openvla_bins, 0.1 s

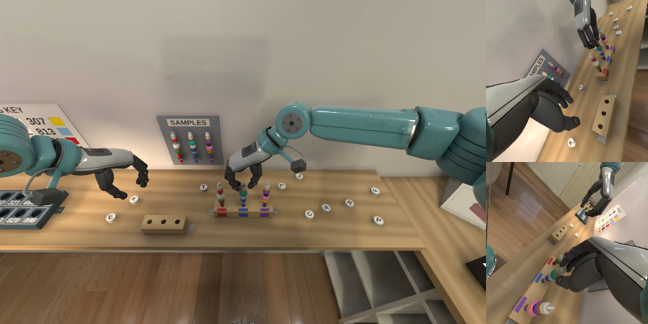R 3 62 513, 1 71 71, -100 0 1, 18, tips 15 30 124, 24 63 126, 7 63 125. L -264 61 449, 0 71 71, -58 58 -58, 30, tips 15 -24 125, 24 -69 125, 6 -69 125. Base. Head 0 45. Camera 548, 0 -71 -71

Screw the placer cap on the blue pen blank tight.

128 128 128 128 100 100 48 128 128 128 128 128 128 128 128 128 128 128 128 128 128 128 81 128 128 128 128 128 128 128 128 128 128 128 128 128 128
